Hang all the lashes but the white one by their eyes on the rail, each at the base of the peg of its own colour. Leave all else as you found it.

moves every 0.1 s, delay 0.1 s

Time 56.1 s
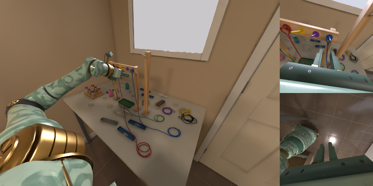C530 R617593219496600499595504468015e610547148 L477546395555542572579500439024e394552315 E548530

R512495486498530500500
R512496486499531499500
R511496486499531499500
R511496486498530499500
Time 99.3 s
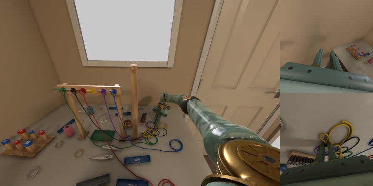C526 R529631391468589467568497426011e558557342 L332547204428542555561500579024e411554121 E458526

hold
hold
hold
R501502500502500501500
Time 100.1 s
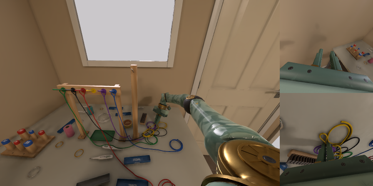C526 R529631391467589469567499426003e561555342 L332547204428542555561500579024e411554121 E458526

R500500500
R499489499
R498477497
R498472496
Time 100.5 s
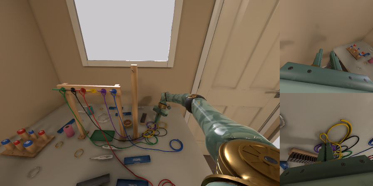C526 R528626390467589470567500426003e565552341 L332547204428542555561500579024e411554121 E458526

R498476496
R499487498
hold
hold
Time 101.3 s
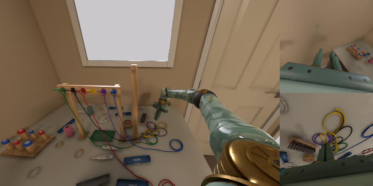C526 R526616384468589468572501431003e574545339 L332547204428542555561500579024e411554121 E458526

R488464451504483501500
R487462447509481501500
R486462448513480501500
R484463449517481501500
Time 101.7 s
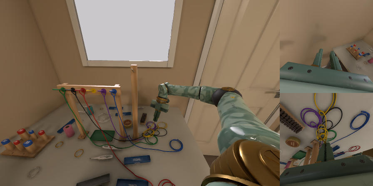C526 R521600363476593473587509452003e589541331 L332547204428542555561500579024e411554121 E458526

R481464451520481501500
R476465454522481499500
R469466458523482496500
R462468464523486494500e469478521
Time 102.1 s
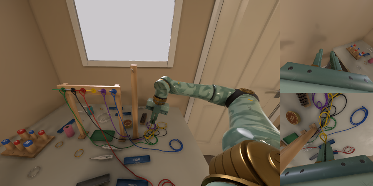C526 R511586344481598498597518482003e592539329 L332547204428542555561500579024e411554121 E458526

R456469468523489492500e451467527 Le501497499
R452469473522490492500e433460528
R448471478522490492500e423455521
R445472484520490491500
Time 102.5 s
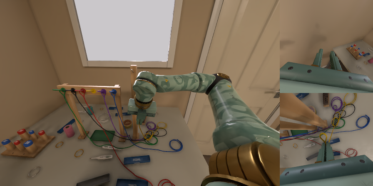C526 R492573332491595528600509502003e566523339 L332547204428542555561500579024e411554121 E458526

R444471487519492491500
R443471489519496493500
R442470490519499495500
R441469492519502497500
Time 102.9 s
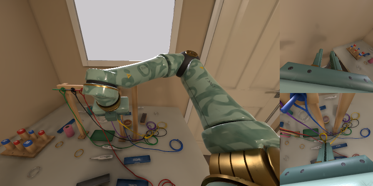C526 R468561327499585553600496509003e531505334 L332547204428542555561500580024e411554121 E458526

R442467494520505499500
R443465498522508503500
R448465503522509506500
R465474513516506505500
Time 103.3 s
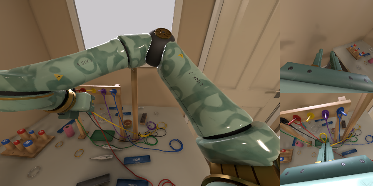C526 R444547326505565576600497496003e506494314 L332547204428542555561500579024e411554121 E458526

R484487520508502503500
R497495517503500502500
R501499509501500501500
R500499501
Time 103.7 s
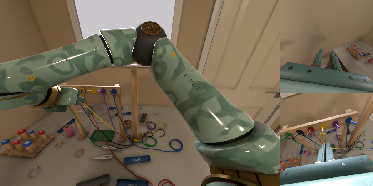C526 R440544331505559580600500494003e504494312 L332547204428542555561500579024e411554121 E458526

hold
hold
hold
R502500501
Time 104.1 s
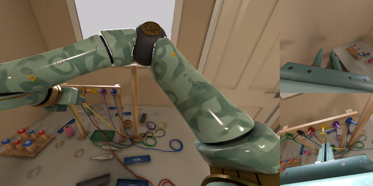C526 R440544331505559580600500494003e504494312 L332547204428542555561500579024e411554121 E458526

hold
hold
hold
hold
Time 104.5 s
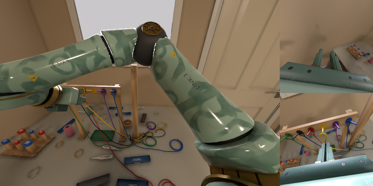C526 R440544332505559580600500494003e504494312 L332547204428542555561500579024e411554121 E458526

hold
hold
hold
hold
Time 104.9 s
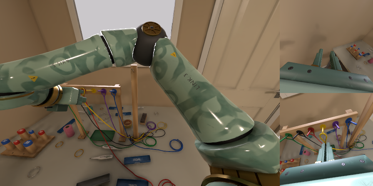C526 R440544332505559580600500494003e504494312 L332547204428542555561500579024e411554121 E458526

R501502508
R501504516
R501506519
R501507516
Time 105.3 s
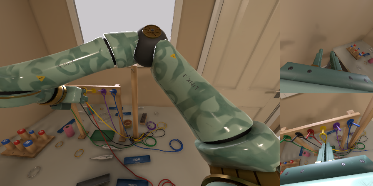C526 R440545336505560580600500494003e505495314 L332547204428542555561500579024e411554121 E458526

R502507515
R502507516
R502509519
R502510520
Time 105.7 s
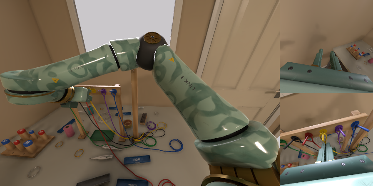C526 R441549344505560580600500494003e506499319 L332547204428542555561500579024e411554121 E458526

R502510516
R502509511500500500521
R501505505
hold
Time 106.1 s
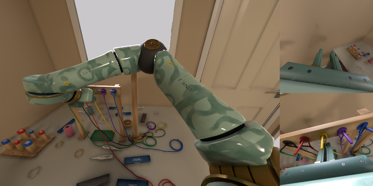C526 R441552349505560580600500494024e507502321 L332547204428542555561500579024e411554121 E458526

hold
hold
R501500500
hold
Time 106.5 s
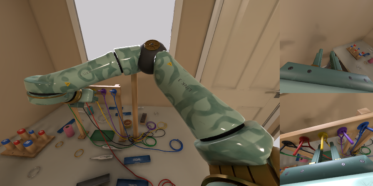C526 R441553349505560580600500494024e507502321 L332547204428542555561500579024e411554121 E458526

hold
hold
hold
hold
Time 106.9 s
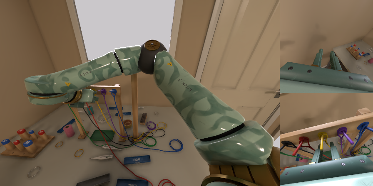C526 R441553349505560580600500494024e507502322 L332547204428542555561500579024e411554121 E458526

R500499499
hold
hold
hold
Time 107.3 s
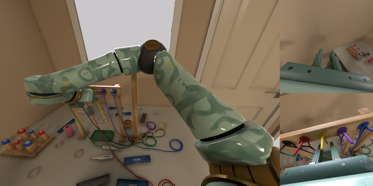C526 R441553349505560580600500494024e507502321 L332547204428542555561500579024e411554121 E458526

hold
R499495489
R498490478
R498487467
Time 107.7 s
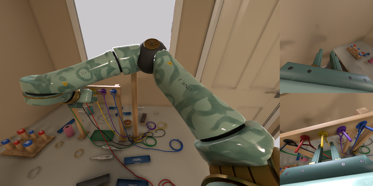C526 R440551345505560580600500494024e506500319 L332547204428542555561500579024e411554121 E458526

R498489462
R497493458
R497497458
R498499466
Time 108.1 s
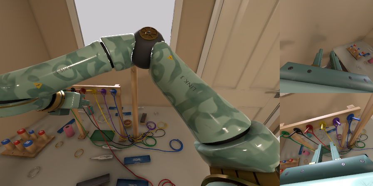C526 R439548328505559580600500494024e502495311 L332547204428542555561500579024e411554121 E458526

R499500476
R500500488
hold
hold
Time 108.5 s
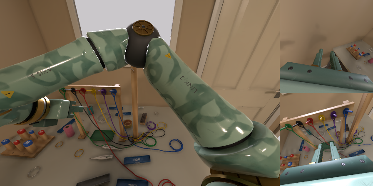C526 R439548321505560580600500494024e499494308 L332547204428542555561500579024e411554121 E458526

hold
hold
hold
hold
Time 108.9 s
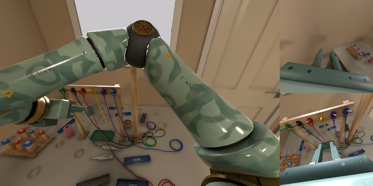C526 R439548321505560580600500494024e499495308 L332547204428542555561500579024e411554121 E458526

hold
hold
hold
hold
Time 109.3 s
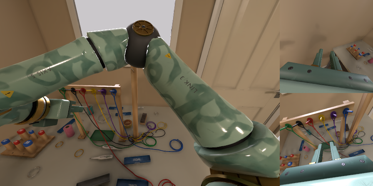C526 R439548321505560580600500494024e499495308 L332547204428542555561500579024e411554121 E458526

done
